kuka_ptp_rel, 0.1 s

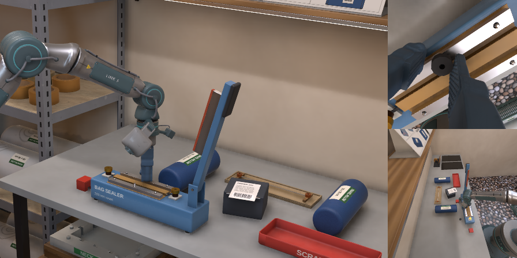R joints 45 32 86 -7 64 -158, 425 -437 97, -11 -5 -99, -89 -43 12, 33. Torso joints 19. Base. Camera -1103 -1044 854, 90 27 -34, 31 -95 4

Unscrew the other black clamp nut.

PTP_REL {A1 0.11, A2 0.25, A3 -0.46, A4 0.41, A5 0.95, A6 6.13}
GRIP(38.3)
